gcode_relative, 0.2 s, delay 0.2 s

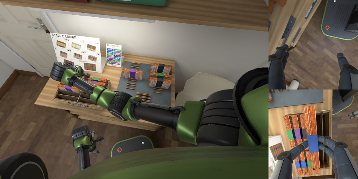R 569 195 219, -4 -6 -100, -91 42 1, 20, tips 0 -19 145, 12 18 147, -12 18 146. L 224 237 -14, 17 2 -99, -98 -10 -17, 126, tips 0 75 145, 12 -74 147, -12 -74 147. Base. Head -15 62. Camera 95 -14 904, 45 -12 -88, -26 -97 0

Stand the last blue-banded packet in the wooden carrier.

T1 G91 G1 X0.0 Y0.0 Z0.0 A0.0 B0.0 C0.0 S5.3
